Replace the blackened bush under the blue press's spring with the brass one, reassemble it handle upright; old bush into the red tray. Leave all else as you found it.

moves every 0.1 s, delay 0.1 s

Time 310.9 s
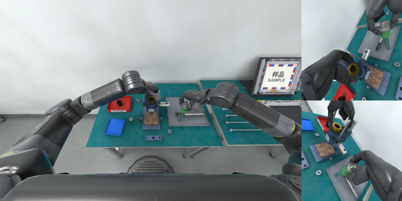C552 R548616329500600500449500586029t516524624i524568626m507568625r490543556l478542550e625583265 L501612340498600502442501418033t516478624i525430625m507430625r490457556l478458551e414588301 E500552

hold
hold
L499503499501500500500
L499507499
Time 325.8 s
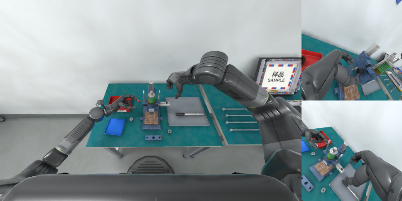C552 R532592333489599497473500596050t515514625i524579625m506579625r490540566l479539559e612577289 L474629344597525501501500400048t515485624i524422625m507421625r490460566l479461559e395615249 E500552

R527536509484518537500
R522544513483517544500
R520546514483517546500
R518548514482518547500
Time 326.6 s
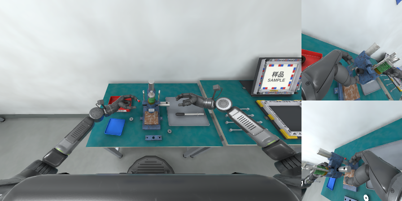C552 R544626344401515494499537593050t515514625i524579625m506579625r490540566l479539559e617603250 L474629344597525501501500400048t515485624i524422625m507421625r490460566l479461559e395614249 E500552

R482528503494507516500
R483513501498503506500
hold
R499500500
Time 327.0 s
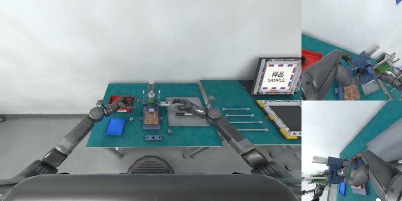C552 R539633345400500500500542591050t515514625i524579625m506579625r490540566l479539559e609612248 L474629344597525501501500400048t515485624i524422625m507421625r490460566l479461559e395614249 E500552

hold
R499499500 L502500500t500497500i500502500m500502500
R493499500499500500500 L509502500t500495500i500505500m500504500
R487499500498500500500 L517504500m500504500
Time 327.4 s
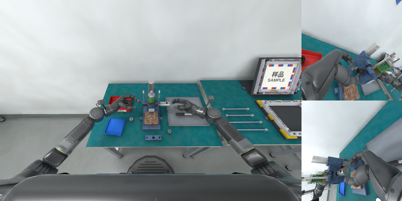C552 R538633345400500499500543591050t515514625i524579625m506579625r490540566l479539559e609611249 L476629345597525501501500400044t515483624i524424625m506423625r490460566l479461559e396615249 E500552

R484499500 L522505500t500496500i500502500m500502500
R484499501498500500500 L523505501t501483497i499508499m500508498r500500498l500499498
R484499501498500500500 L522505501t500499500i500501500m500501500r499500500l500499500
R484499500 L521505501t501490498i500506499m500506499r500500499l500500499
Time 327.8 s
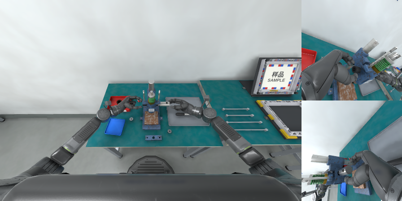C552 R532633345400500499499545589050t515514625i524579625m506579625r490540566l479539559e608612251 L485631345597524501501500400027t516472623i523431625m506429624r490460565l479461558e400617252 E500552

R490499500499500500500 L513504500t499508502i501496501m500497502r500500501l500500501
Lm500498501
hold
Lt500503500
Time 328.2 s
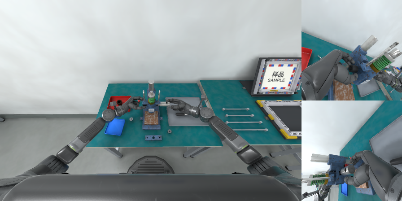C552 R529633345400500499499546589050t515514625i524579625m506579625r490540566l479539559e608612252 L488632345597524501501500400036t515479625i524427626m507427625r490460566l478461559e402618253 E500552

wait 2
R499500500 L499500500
L498500501
R499500501
hold
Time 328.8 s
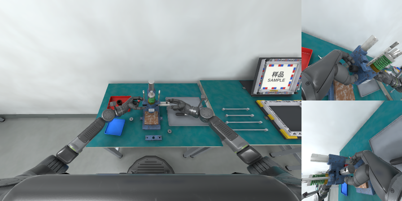C552 R529633345400500499499546589050t515514625i524579625m506579625r490540566l479539559e608612252 L488633345597525501501500400038t515479624i524427626m507427625r490460566l478461559e402618253 E500552

hold
hold
Rt500505500i500495500m500495500 Lt500495500i500506500m500505500
Lt500489500i500512500m500511500
Rt500505500i500495500m500495500 Lt500496499i499503499m500502499
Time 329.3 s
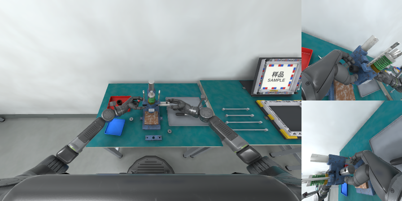C552 R529633345400500499499546589044t515517625i524576625m506576625r490540566l479539559e608612252 L488633345597525501501500400028t515475624i524433626m507432625r490460566l478461559e402618253 E500552

Rt500504500i500496500m500495500 Lt501485497i499507498m499507498r500500498l501500499
Rt500504500i500496500m500495500 Lt500498500i500504500m500504500r500500501l501500500
Rt499504500i500496500m500495500 Lt500504501i500499501m500503501r500500501
Rt499505500i500496500m500495500 Lt501494498i499502499m500502499r500500501
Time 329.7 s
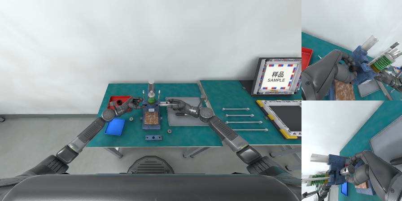C552 R529633345400500499499546589033t515522625i524571625m506570625r490540566l479539559e608612252 L488632345597525501501500400021t515472624i524436626m506436625r490460566l479461559e402618253 E500552

Rt500505500i500496500m500495500 Lt502478492i498508496m500507496r500500497l500500498
Rt500505500i500496500m500495500 Lt503474491i498512496m499510495
Rt500500499i500496500m500500499 Lt502479493r500500497l501500497
Rt500502499i499500500m500499499 Lt502478492i499512496m499511495r500500497
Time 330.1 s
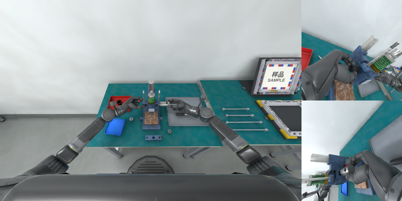C552 R529633345400500499499546589028t515524625i524567625m506567626r490540566l479539559e608612252 L488632345597525501501500400017t515469623i523436625m505437624r490460563l479461557e402618253 E500552

Rt501515496i499495498m500493497r500500499l500501499 Lt502477492i499514496m500512496r500500497l501500498
Rt503528492i498489497m499487496r500500497l500500498 Lt502476491m500512495r500500497l500500498
Rt503527491m499487495l501500497 Lt502475491r500500497l500500498
R500499500i499488497r500500497l501501497 Ll500500498
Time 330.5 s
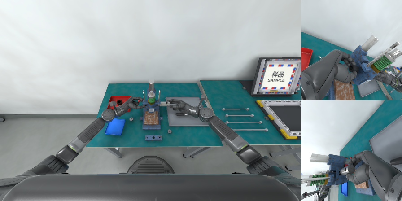C552 R529633345400500499499546589024t515527624i523566625m506566625r490540564l479539557e608612252 L488632345597525501501500400016t515468623i525437625m505438624r490460560l479460554e402618253 E500552

R500497500r500500497l501501497 L500500500m500510496r500499497l500499498
R500496500t502525492m500487495r500500497 Lt503477492l500499498
Ri498488496r500500497l500500498 Lt503479492i497512496m500509496
Rt503528490i498486496m500485494r500500497l500500498 Lt503480493r499499499l500499499
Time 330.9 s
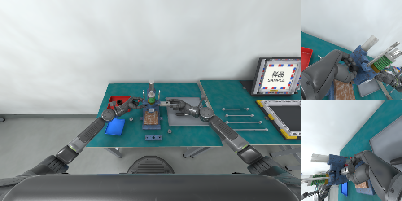C552 R529633345400500499500546589024t514527624i524566625m506566625r490540560l479540554e608611252 L488633345597525501501500400016t514468624i525437625m505438624r490459557l479459552e402618253 E500552

Rt504532488i497485495m499483493l500500498 Lt503481493i497511496m501508496
Rt505535485i497483494m499482492r500501498l500501498 Lm501508497r500499499l500499499
R500498500499500500500 Lt503481494r500498499
R500498500497500500500 Lt503480493
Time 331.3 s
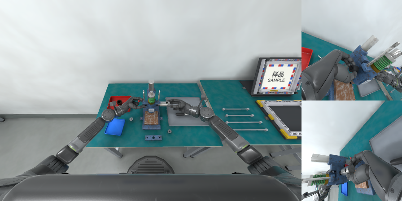C552 R529633345400500499500546589023t514528624i523566625m506566625r490541557l479541552e608611252 L488633345597525501501500400017t515469624i524437625m506438624r490458556l478458551e402618253 E500552

R498498500496500500500t505534486r499501499l500501499 L501499500t502482494i498510497m500507497
R495498500
R493498500
R491499500r500502499 Lt503478492i498512496m500509496
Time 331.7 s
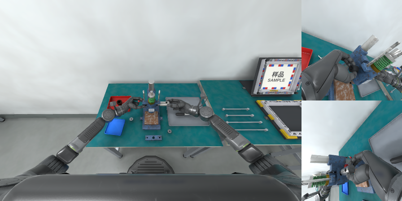C552 R528632345400500500500550587023t514528624i523566625m506566625r490542557l478542551e609610254 L488633345597525501501500400017t514469624i524437625m506438624r490457556l478458551e402618253 E500552

R490499500 Lt504475490i498514495m500510495
R490498500 L501499500t505472489i497515495m499512495
R490498499
R490498500
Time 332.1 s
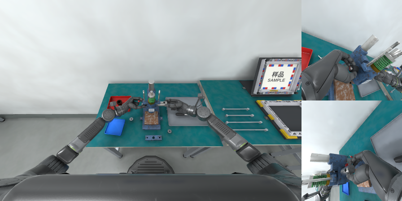C552 R524632345400500500500550587023t514528624i523566625m506566625r490543556l478542551e608611255 L488633345597525501501500400016t514469624i524437625m505438624r490457556l478458551e402618253 E500552

R492499500497500500500 Lm500511495
R496499500492500500500 L502499499t504474489i498514495m501510495
R499499500491500500500e509488510 Lt504475490i498513495m501509496
Lt504476491
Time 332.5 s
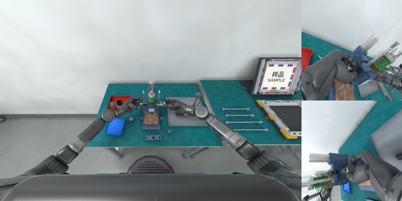C552 R522632345400500500500557582023t514528624i523566625m506566625r490543556l478542551e610608258 L488633345597525501501500400016t515469624i524437625m506438624r490457556l478458551e402618253 E500552

R499498500498500500500 Li497513496
hold
hold
hold
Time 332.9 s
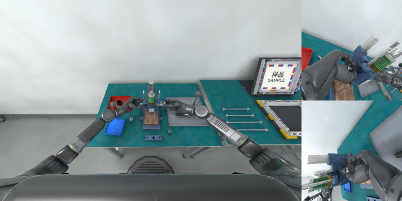C552 R522632345400500500500558581023t514528624i523566625m506566625r490543556l478542551e610607258 L488633345597524501501500400016t515469624i523437625m506438624r490457556l478458551e402618253 E500552

R499500500t503520494i499490497m500490496 Lt502487496i499507498m500505498
Rt500502500i500499500m500499500 Lt500499500i500501500m500501500
R500500500t500499500i500501500m500501500 Lt500501500i500499500m500499500
Rt500499500i500502500m500501500 Lt500501500i500498500m500499500
Rt501499500i500502500m500502500 Lt500501500i500498500m500498500
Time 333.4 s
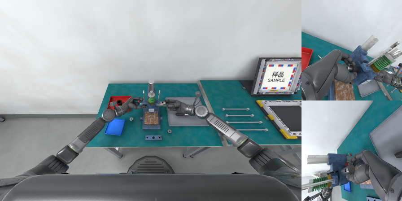C552 R522633345400500499500558581027t513525624i524567625m506568625r490543556l478542551e610608258 L488633345597524501501500400020t514471624i524435625m506437625r490457556l478458551e402618253 E500552

R500500499t501498500i500503500m500502500 Lt500502500i500498500m500497500
Rt501492500i500508500m500508500r500499502l500499501 Lt501509500i499492500m500491500r500501502l500501501
Rt501492500m500510500r500498506l501498506 Lt501508500i500492500r500502506l501502506
Rm500506500r500499504l500499504 Li500495500r500501504l500501504
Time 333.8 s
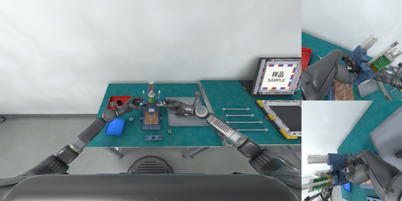C552 R522633345400500500500558582038t514521624i524573625m506573626r490542557l478541551e610608258 L489633345597524501501500400031t515476624i524429625m506430625r490458557l478459551e402618253 E500552

Rt501498500m500501500r500497504l500499503 Lr500503504l500501503
R501500500501500500500r500498504l500500502 L497499500r500502504l501502503
R510500500505500500500 L485496500
R518500500509499500500 L472493500
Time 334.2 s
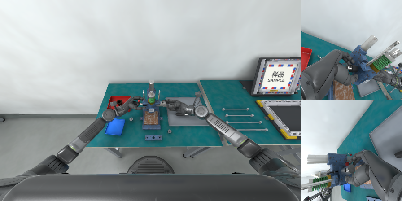C552 R523633345400500499500557582045t515517624i524576625m506577626r490539563l478540556e610608257 L488632345597525501501500400038t515480624i524426625m506427625r490461563l479461557e401618253 E500552

R523500499512499500500r500500502l500500502 L465491499r500500502l500500501
R521500499512500500500r500501502 L467491499
R514500500508501500500 L479494500r500499501l500499501
Rl501500501 L492497500r500499501
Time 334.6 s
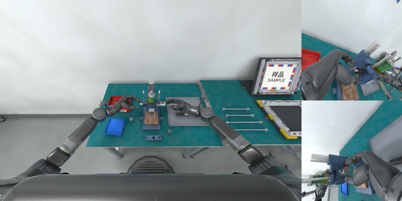C552 R532633345400501499500543590045t515517624i524576625m506577626r490540566l478540558e608612251 L475629345597525501501500400038t515480624i524426625m506427625r490461565l479462558e396615249 E500552

Ll500499501
R500500500
Rl500499501 L500500500
hold
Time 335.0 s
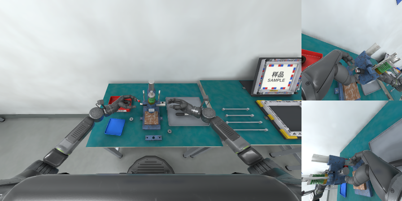C552 R532633345400500500500542591045t515517624i524576625m506577626r490540566l479539560e608612251 L474629345597525501501500400038t515480624i524426625m506427625r490460566l478461559e396615249 E500552

R500499500 Lt500501501i500499501
Lt500507502i499491502m500509496
Lt500519501i496479501m499522480
Lt500526499i495473498m500528461
Lt500524497i494478496m501518457
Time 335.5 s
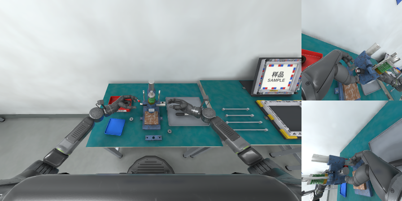C552 R532633345400500500500542591045t515517624i524576625m506577626r490540566l479539560e608612251 L474629345597525501501500400050t515493626i521411627m505445611r490460566l478461559e396615249 E500552

Li495489497m501506473
Lm501502491
Lm500500497
hold
